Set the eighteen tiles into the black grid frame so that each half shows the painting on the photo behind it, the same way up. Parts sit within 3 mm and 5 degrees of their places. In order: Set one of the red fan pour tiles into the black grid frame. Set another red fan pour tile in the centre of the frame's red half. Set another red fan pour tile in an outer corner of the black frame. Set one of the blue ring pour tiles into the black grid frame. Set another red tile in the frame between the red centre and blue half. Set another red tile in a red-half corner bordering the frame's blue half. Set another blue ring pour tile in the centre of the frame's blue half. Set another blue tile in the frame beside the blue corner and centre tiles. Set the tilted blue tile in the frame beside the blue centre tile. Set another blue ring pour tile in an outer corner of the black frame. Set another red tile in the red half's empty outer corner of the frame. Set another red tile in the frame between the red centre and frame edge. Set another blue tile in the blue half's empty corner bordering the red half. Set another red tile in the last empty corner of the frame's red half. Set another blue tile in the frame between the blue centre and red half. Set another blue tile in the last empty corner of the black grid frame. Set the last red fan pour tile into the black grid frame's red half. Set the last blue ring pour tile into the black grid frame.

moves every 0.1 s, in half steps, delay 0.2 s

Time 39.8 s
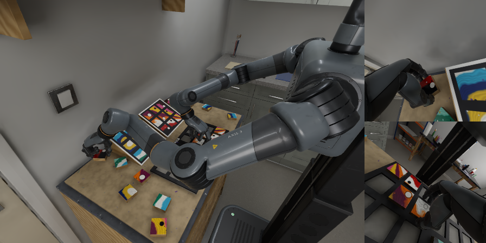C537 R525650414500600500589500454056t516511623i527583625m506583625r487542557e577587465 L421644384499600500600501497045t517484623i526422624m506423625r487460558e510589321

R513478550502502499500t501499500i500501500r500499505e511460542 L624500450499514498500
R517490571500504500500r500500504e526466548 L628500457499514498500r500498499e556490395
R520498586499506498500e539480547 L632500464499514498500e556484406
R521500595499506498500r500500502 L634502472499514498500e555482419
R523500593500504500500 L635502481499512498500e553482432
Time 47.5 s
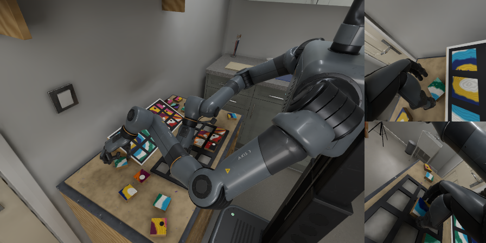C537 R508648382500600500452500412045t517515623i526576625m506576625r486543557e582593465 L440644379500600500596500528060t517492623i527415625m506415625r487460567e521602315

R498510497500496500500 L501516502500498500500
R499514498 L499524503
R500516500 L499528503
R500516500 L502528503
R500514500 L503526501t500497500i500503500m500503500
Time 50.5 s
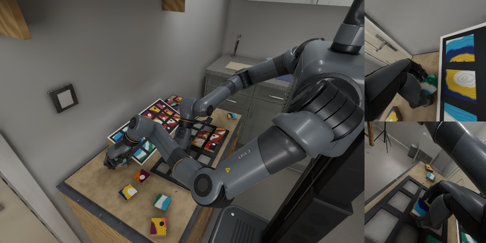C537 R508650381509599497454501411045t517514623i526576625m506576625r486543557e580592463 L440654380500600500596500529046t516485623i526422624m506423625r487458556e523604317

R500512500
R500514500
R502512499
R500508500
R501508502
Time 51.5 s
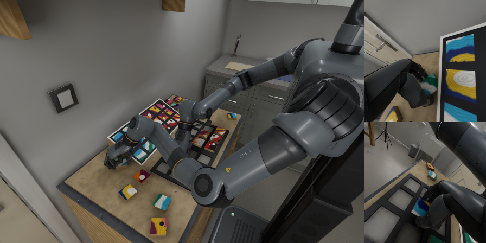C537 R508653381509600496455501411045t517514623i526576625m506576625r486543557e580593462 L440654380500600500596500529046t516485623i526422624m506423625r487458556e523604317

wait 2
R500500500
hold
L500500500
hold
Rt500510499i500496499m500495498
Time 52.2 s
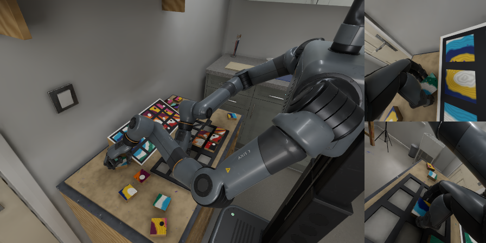C537 R508653381509600497455501411045t517514623i526576625m506576625r486543557e580593462 L440654380500600500596500529046t516485623i526422624m506423625r487458556e523604317

Rt500503500i500499500m500498500 L498496497
Rt500499500i500501500m500501500 L496488493
Rt500499500i500501500m500501500 L493472488
R500498500t500498500i500502500m500502500 L493462488
R498492501t500498500i500503500m500502500 L494460490
R499482503t500494500i501507500m500508500r500499502 L496466493
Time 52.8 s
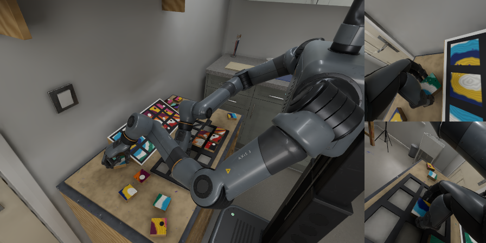C537 R508653381509599497455501411049t517512623i526578625m506577625r486543557e580593462 L439650378500600500596500529045t516485623i526422624m506423625r487458556e522603316

R500468504501502502500i501507500m500508500r500499505 L498480497
R502462511503506505500t500497500r500498506 Lt502486498m500508498r500499500
R503470533503512510500r500498506 Li500503500m500510498
R507482556504522511500r500499505 L503500501
R509492578506532510500r500500504
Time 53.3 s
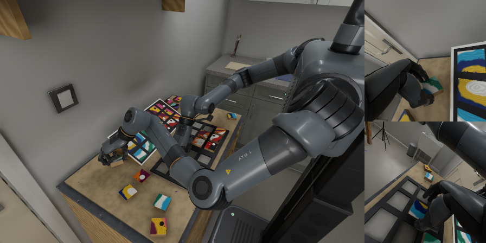C537 R507647383508600498453501412062t517507624i527585625m506585625r487541561e580591465 L438644377500600500596500529042t517483623i526427624m506422625r487458556e521602315

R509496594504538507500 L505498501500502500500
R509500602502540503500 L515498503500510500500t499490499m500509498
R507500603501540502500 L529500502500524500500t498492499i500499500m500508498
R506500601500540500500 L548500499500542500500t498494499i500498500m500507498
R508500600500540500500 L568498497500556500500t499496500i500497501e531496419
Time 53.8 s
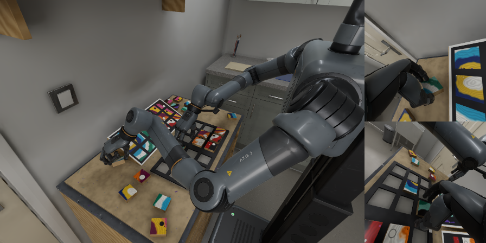C537 R509644407500600500426500432062t517507623i527586625m506586625r487540566e597592476 L440644377500600500597500523040t518482623i526430624m506422625r486457556e522602313

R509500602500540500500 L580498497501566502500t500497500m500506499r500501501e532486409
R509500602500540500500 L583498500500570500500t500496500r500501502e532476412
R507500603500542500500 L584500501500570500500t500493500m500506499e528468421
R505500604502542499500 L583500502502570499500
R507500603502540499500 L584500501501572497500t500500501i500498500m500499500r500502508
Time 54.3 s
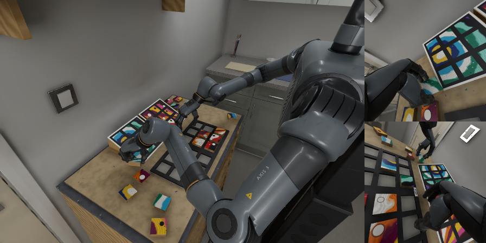C537 R512644435500600499406500465062t517507623i527586625m506586625r487540566e613591483 L460644377499600499594501467043t517484624i526427625m506423625r487458558e530600293

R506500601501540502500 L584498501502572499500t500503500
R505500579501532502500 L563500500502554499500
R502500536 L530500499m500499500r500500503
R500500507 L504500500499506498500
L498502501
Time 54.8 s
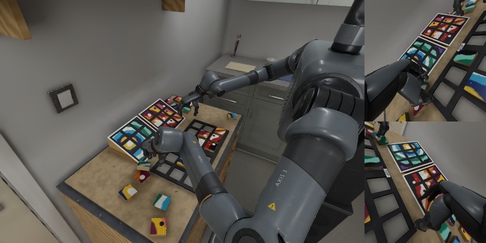C537 R513644458499600500400499497062t517507623i527586625m506586625r487540566e624590485 L480644377499600500563501422040t517481624i526425625m506425625r487460565e534588277

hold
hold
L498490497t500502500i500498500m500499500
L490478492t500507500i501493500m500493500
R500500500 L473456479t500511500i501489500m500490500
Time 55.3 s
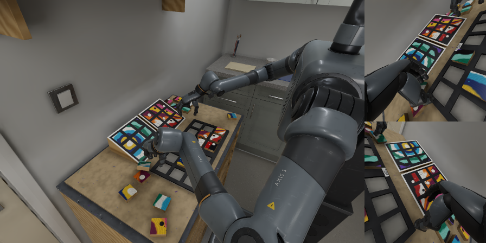C537 R513644459500600500400500498062t517507623i527586625m506586625r487540566e624590485 L480644377500600499561500421041t517482623i526425625m506425624r487460567e534587276

L456436465502500499500i501491500m500491500
L446432455
L444440452
L450460458
L460480468
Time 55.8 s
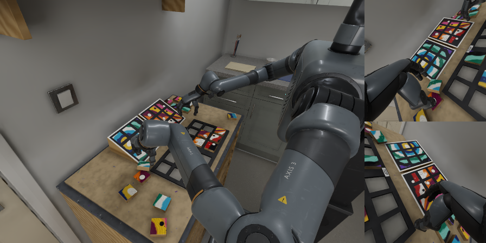C537 R513644459500600500400500498062t517507623i527586625m506586625r487540566e624590485 L470631369500600500561500420062t517492624i527414625m506414625r487460567e531577272

L477494481
L490498492
hold
hold
hold
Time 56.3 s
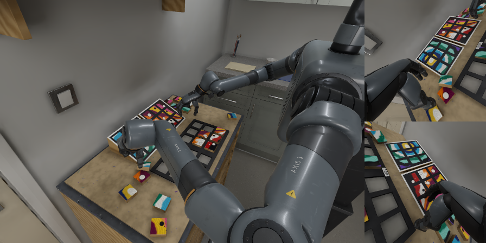C537 R513644459500600500400500498062t517507623i527586625m506586625r487540566e624590485 L463627363500600500561500420062t517493624i527414625m506414625r487460567e530570271

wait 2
R501500509500504500500
R502500522500510500500
R504500551500520500500
R507498582500532500500 L500500500
R507498607500542500500
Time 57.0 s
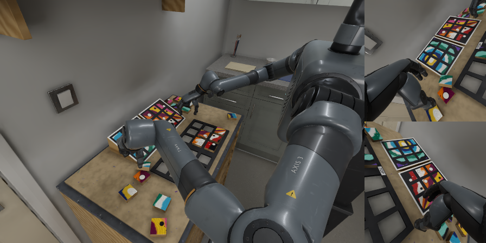C537 R513644461500600500400500501062t517507623i527586625m506586625r487540566e625590485 L463627363500600500561500420062t517493624i527414625m506414625r487460567e530570271

R508500620500548500500
R510500624500550500500
R510502619500548500500
R508506600500542500500e494498501
R505506576501532502500
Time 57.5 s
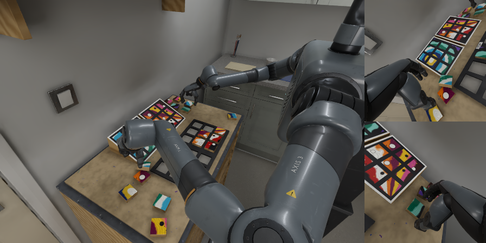C537 R515644490500600500408500539062t517507623i527586625m506586625r487540566e628589486 L463627363500600500561500420062t517493624i527414625m506414625r487460567e530570271

R503504545503518501500
R501502518
R500500504500502500500
hold
hold
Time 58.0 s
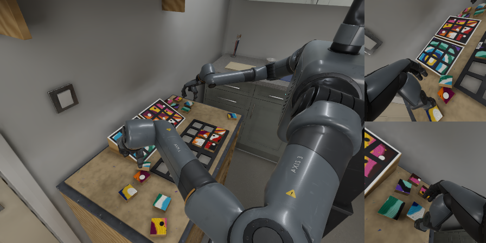C537 R517646507500600500420500560062t517507623i527586625m506586625r487540566e627589486 L463627363500600500561500420062t517493624i527414625m506414625r487460567e530570271

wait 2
R499508498 Lt500496500i500501500m500501500
R499518498 L501502502501504502500t501492500i500503500m500503500r500500499
R502528499500498500500 L501506506501508502500t500497500i500501500m500501500r500499500
R501532502t499503500i500497500m500497500 L502508511500514500500t500501500i500501500m500501500r500499500
R501532502t499509500i499491500m500491500 L502510515500518500500r500500501
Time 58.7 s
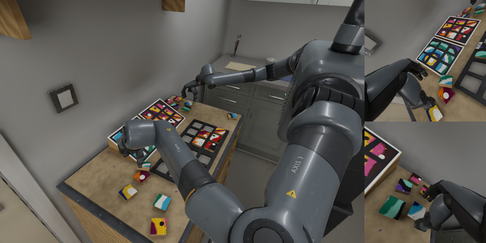C537 R517647507500600499421500561062t517507623i527586625m506586625r487540566e627590485 L463627363500600500560500420058t517490624i527415625m506415625r487460567e530570271

R500528500t500503500i500499500m500499500 L503512517500520500500
R500520500t500507500i500497500m500497499r500500499 L502512515500520500500
R499512498t500502500i500497500m500496500r500500501 L504514514500520500500
R502506499t500504500m500495500 L502514515500520500500
Rt500504500i500495500m500495500r500500501 L503514517500520500500
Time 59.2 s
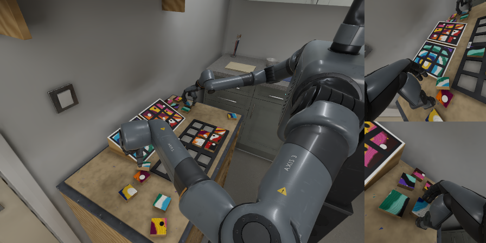C537 R517655507500600499420500560052t517513624i527581625m506581625r487540566e626593483 L463629366500600500548500412058t517490624i527416625m506416625r487460567e527572273

Rt500503500i500499500m500500499r500500499 L503514517500520500500
Rt501509499i500497500m500498499r500500497 L504514514500520500500
R500498500t501514498i500495499m500495498 L504514514500520500500
R500490500t501513498r500500497 L503516517500520500500
R500470500t501513498i499493499m500493499r500500497 L502516515500520500500
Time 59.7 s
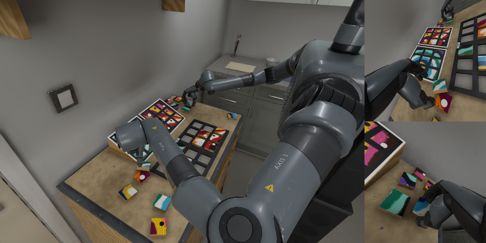C537 R517656507500600500420500560047t517515624i526579625m506579624r487540566e626593483 L464634370500600500528500404058t517490624i527416625m506416625r487460567e524575277

R498452497r500500497 L502516515500520500500
R496448481500492500500r500500497 L504516514500518500500
R493456460500484500500r500500497 L504516514500518500500
R486476429502470499500 L503514512500516500500
R482492402502458499500r500501497e496492505 L502512511500512500500
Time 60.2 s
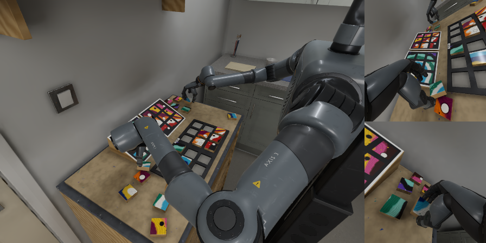C537 R517649507500600500420500560045t517517623i526578624m506578624r487540562e627591485 L465638374500600500511500401058t517490624i527416625m506416625r487460567e521578283

R479500385500452500500 L500506504500506500500
R477500381498450501500 L501502502
R476500377497448499500r500501499
R476500377499450498500
R476500377500450500500
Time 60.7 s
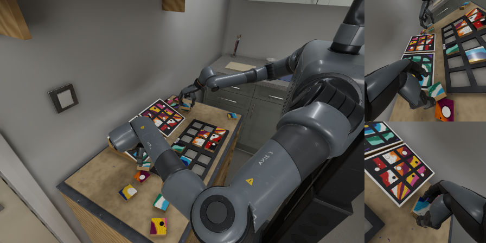C537 R512644483500600500404500529045t517517623i526578624m506578624r487541558e625590486 L465641377500600500500500400058t517490624i527416625m506416625r487460567e520580286

R477500379500448500500
R477498379500448500500 L499500498500502500500
R477498379500450500500
R475500378499450498500e429494482
R475500378501448497500
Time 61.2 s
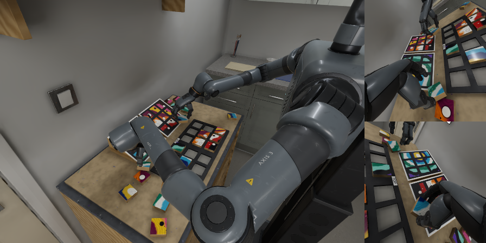C537 R505644446500600501403500476045t517517623i526578624m506578624r487542557e613591483 L465641377500600500500500400058t517490624i527416625m506416625r487460567e520580286

R476500377502448496500
R476500377504450495500
R477502379506450494500
R478504383506452494500
R481508400504460495500
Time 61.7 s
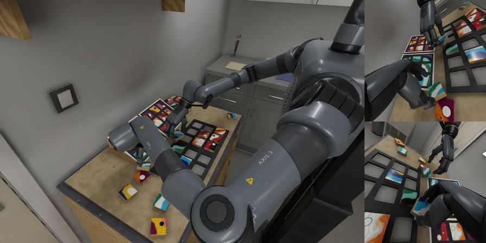C537 R499644416502600503422503437045t517517623i526578624m506578624r487542557e591589475 L465641377500600500499500400058t517490624i527416625m506416625r487460567e520580286

R485508423504470495500
R493508457502482496500
R498504485
R502502499500498500500
hold
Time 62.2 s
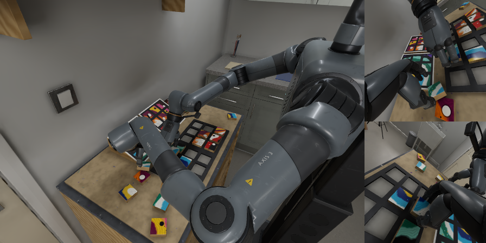C537 R494646390505599509451511413045t517517623i526578624m506578624r487542557e573586460 L465641376500600500499500400058t517490624i527416625m506416625r487460567e520580286

R500500500498500501500
hold
hold
hold
hold
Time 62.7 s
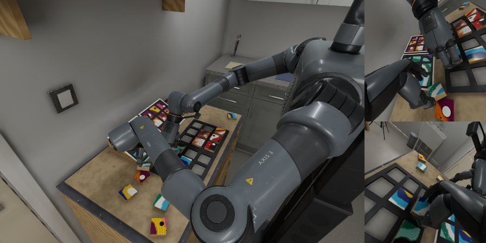C537 R494647389505599509453510412045t517517623i526578624m506578624r487542557e573587459 L465641377500600500499500400058t517490624i527416625m506416625r487460567e520580286

R498504501 L502500503490500503500
R497510499 L505504504481500507500
R499514498500498500500 L506504506473500509500
R500516500 L507504508469500511500
R500516500 L505504509469500511500
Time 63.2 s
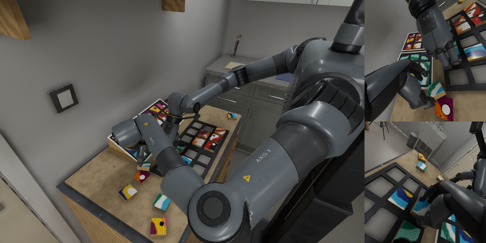C537 R493648389505600509453510412045t517517623i526578624m506578624r487542557e572587459 L466641377497599490500490400058t517490624i527416625m506416625r487460567e518580287

R500514500 L506506506471500510500
R500510500 L505512504473500509500
R500508500 L505518504476502507500
Rt500513498r500501499 L505526504484502505500
L504532502490500503500
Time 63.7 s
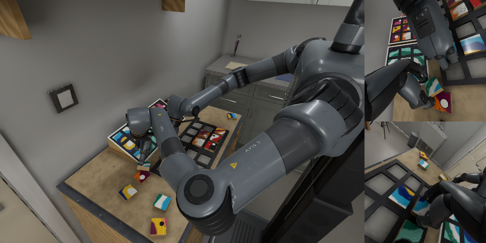C537 R493652389505599509453510412045t517517623i526578624m506578624r487542557e573588458 L466644377487592464502464407058t517490624i527416625m506416625r487460567e514579294

R499500498 L502532499
L500526500498500501500t500497500i500502500m500503500
L500520500t500495500i500505500m500505500
L499512498t500495500m500505500
L500506500t500495500i500505500m500505500
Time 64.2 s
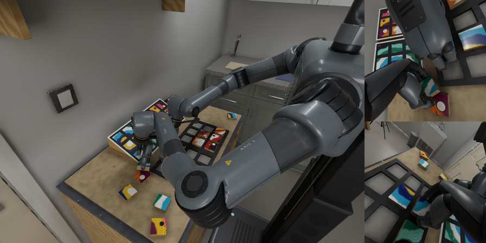C537 R493652389505599509453510412045t516516623i526578624m506578624r486543556e573589457 L467650377485590458503458409058t517490624i527416625m506416625r487460567e513583298

Lt500496500i500505500m500505500
Lt500501500i500501500m500501500
Lt501495500i500502500m500501500r500500499
Lt501489499i500503499m500503499r500500497
Lt501486498i500505499m500505498
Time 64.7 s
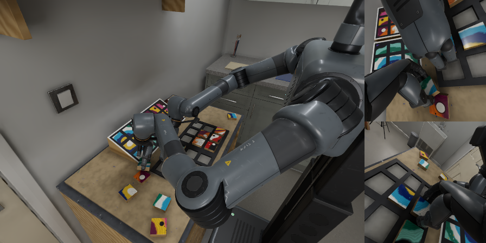C537 R493652389505599509453510412045t516516623i526578624m506578624r486543556e573589457 L467652377485590458503458409048t517487624i526422625m506422625r487460567e513583299

Rt501510499i500495500m500495499 Lr500500497
Rt500503500i500498500m500498500 L500498500t501487498i499508499m500507498r500500497
Rt500499500i500501500m500501500 L500492500m500508499r500500497
Rt500499500i500502500m500502500 L499478498503500501500r500500497
R500498500t500499500i500502500m500502500 L499466498510500497500m500507499r500500497
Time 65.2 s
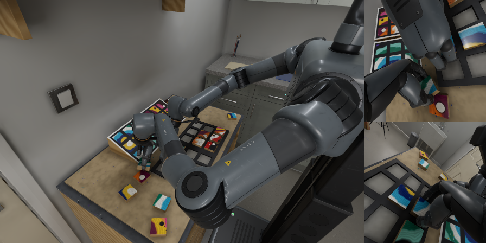C537 R493652389505599509453510412046t516516624i526578625m506578625r486543556e572589457 L467652377485590458503458409045t517484623i526422624m506422624r487460563e513583299

R502490499t500498500i500503500m500503500 L497464495529500490500
R503480501t500497500 L498470492546500484500r500499497
R504470502498502501500m500502500r500499502 L496480489554500482500
R507464508497506502500t500498500i500502500m500502500r500499505 L497492490548500483500
R524472525493520504500t500496500i500504500m500504500r500499505 L497498495529498490500t500487498r500499499
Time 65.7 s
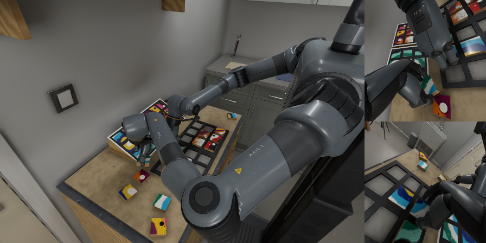C537 R493649389504600509453510412053t516512624i527581625m506582625r486543556e573588458 L467644377493598481500481402045t517484623i526422624m506423624r487459559e516580291

R541484546491536508500m500504500r500499505 L498500501511498496500
R561494564491552508500r500499505
R576498574491564505500r500499504 L505500501500502500500
R582500577497570502500r500499504 L513500499500510500500
R580502576500572500500 L521500497500522500500
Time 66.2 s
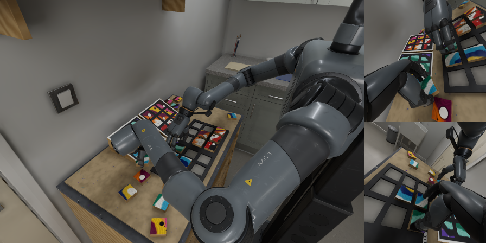C537 R503644400500600501428501431061t516508624i527585625m506586625r487541564e587592470 L466644377500600500499500400045t516484623i526423624m506422624r487458557e520581286

R580502576500572500500 L537500499500540500500
R579502579500570500500 L551500500500556500500
R579502579502570499500 L562498503500564500500e489494509
R581504578502570499500 L568498502500568500500
R581502578502572499500e592504487 L567500500500570500500
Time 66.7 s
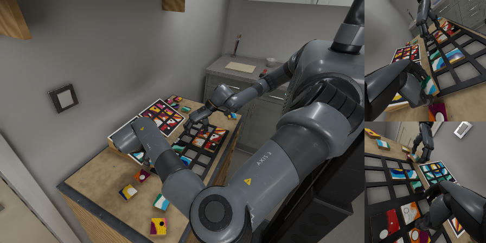C537 R525644420499600499401499490061t516508624i527585625m506586625r487540567e620601476 L476644377500600500465500406045t516484623i526423624m506422624r487458557e519581287

R581502578502572499500e587498486 L567500500500570500500
R579502579502570499500e579498481 L567500500498570501500
R579504579502570499500e575498477 L567500500498570501500t502487498r500499499
R581502578502572499500e569496475 L568500502500570500500
R581502578502572499500e562494475 L567500500501568502500
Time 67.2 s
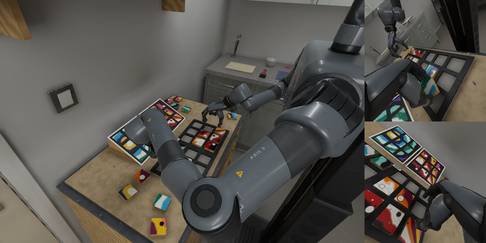C537 R546644441499600499415500553061t516508624i527585625m506586625r487540567e645603472 L494644376499600500415500447045t516484623i526423624m506422624r487458557e516581291

R581502578501572497500 L569500499500568504500
R581504578501572497500 L567500500500568507500
R581504578502570499500 L567502500501568509500
R577506575502568499500e540496469 L564502499501566509500
R565508564501558497500 L555504498499556510500
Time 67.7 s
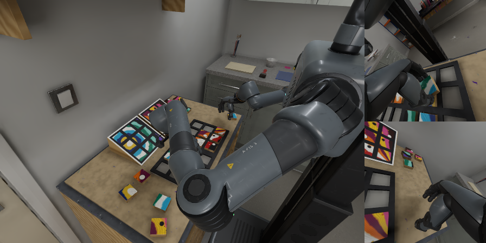C537 R568644462499600499466500594061t516508624i527585625m506586625r487540567e662601465 L512644376496600502401496509045t517484623i526423624m506423624r486457556e514583297

R550508549501544497500 L541504499498542508500
R531508528501526497500 L525504499500524504500
R512504512502512499500 L511502498500510500500
hold
R500502500
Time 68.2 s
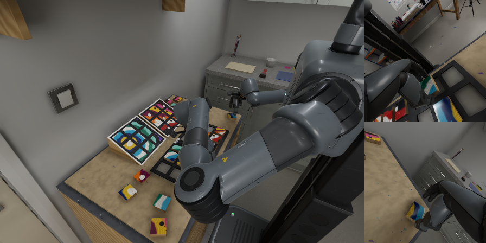C537 R581645475500600499505501600061t516508624i527585625m506586625r487540567e670601458 L523645375491599505413489547045t517484623i526423624m506423624r486457556e513584302

hold
hold
hold
R502508499 L499506494
R501518497 L498514489500502500500
R499526498 L498518489
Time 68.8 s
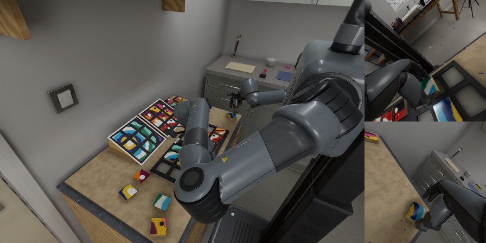C537 R581646475500600500506500600061t516508624i527585625m506586625r487540567e670601458 L523645375491599505413490548045t517484623i526423624m506423624r486457556e513585302

R500530500500498500500t501503500i500497500m500497500 L500520493
R500530500t501508500i499491500m500492500 L501518497
R500526500t500502500i500499500m500499500e499500503 L500516500
R500520500t500506500i500497500m500497500r500500499 L500512500501500502500
R500512500t500503500i500497500m500496500r500499500 L500510500
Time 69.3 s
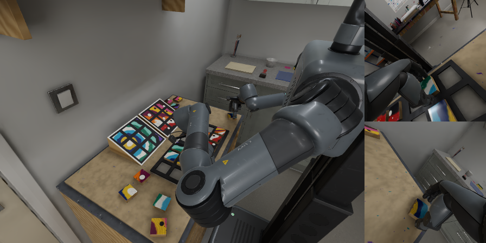C537 R581653475500600500505500600056t517510624i527582625m506583625r487540567e670602456 L523650373491600505413490548045t517484623i526423624m506423624r486457556e514586301

R500506500t500504500m500495500r500499500
Rt500504500i500495500m500495500r500500501 L502502499
Ri500499500m500499500r500501500
Rt500508499i500497500m500497499r500501498
Rt501513498i500495499m500495498r500500497
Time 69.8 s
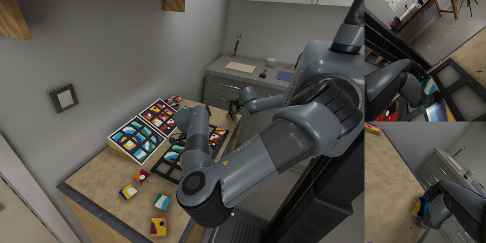C537 R581656475500600500505500600048t517514624i526579625m506579625r487540567e670602457 L523652373491599505413489548045t517484623i526423624m506423624r486457556e514586301

Rr500500497
Rt501514498i499492499m500493499r500500497 Lt501490499i500505500m500505499
R500496500r500500497 Lt500497500i500502500m500502500
R500488500r500500497 Lt500501500i500499500m500499500
R500470500r500500497 Lt500501500
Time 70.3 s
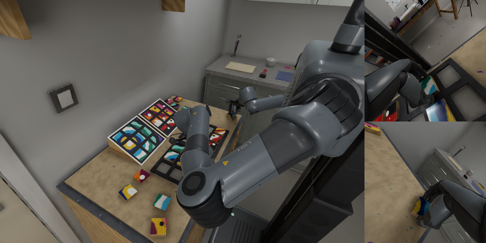C537 R581656475500600500505500600045t517516623i526578625m506578624r487540563e670602457 L523652373491599505413489548046t517484623i526422625m506423624r486457556e514586301

R498454497500498500500 Lt500501500i500498500m500498500
R489452486500490500500r500501497 L502492499t500502500i500497500m500497500
R473458470500478500500e484496521 L502482499t500503500i500496500m500497500
R448476447500460500500e469500530 L497470499499500498500m500497500r500501502
R429492426499442498500r500501498e457506533 L495466496497500495500r500501505
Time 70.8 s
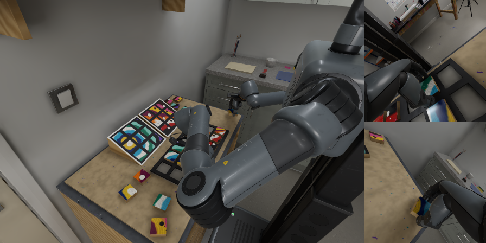C537 R580647473500600500502500600045t517516623i526578625m506578625r487541559e670601458 L523651373491599505413489548050t516487623i527420625m506420625r486457556e514586300

R417500414500432500500e447510531 L485472483497496490500t500504500i500496500m500496500r500501505
R411500408500428500500e437514528 L476482468495490487500m500496500r500501505
R409500405500428500500e431516525 L467492452494486490500r500501505
R411500404498426501500e424514521 L461498442496484493500r500501505
R411500404497426499500e421514519 L461502437498484497500
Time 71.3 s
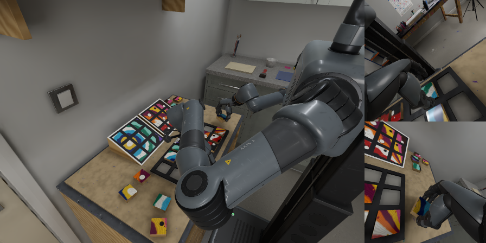C537 R559644452500600501446500584045t517516623i526578625m506578625r487542556e657603466 L520644368498600501410497544061t516492624i527415625m506415625r487459562e513582298

R411500404497426499500e414512516 L462500436499484498500
R409500405498426501500e408506513 L461500437500484500500
R410500407498428501500e404502510 L460500436500484500500
R409498405498428501500e397496507 L460500436500482500500
R409498405497426499500e392488501 L460500436500482500500
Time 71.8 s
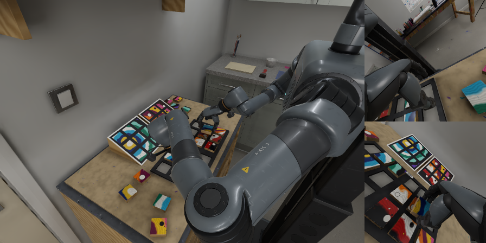C537 R535644426501600501405500530045t517516623i526578625m506578625r486542556e634607471 L509644351500600500405500530062t516493623i527414625m506414625r487459566e517574285

R409498405497426499500e386480495 L460500436501484502500
R408498403499426498500e379470488 L461500437500484500500
R408498403501426497500e370460477 L461500437498484501500
R408498403502428496500 L460500436498484501500
R411502404503428494500 L461500435500482500500
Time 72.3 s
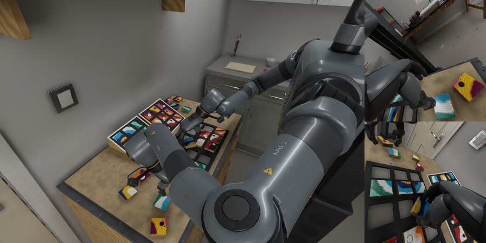C537 R511644401502600502407502463045t517516623i526578625m506578625r487542556e603603470 L498644334500600500401500514062t516493623i527414625m506414625r487459566e522565276

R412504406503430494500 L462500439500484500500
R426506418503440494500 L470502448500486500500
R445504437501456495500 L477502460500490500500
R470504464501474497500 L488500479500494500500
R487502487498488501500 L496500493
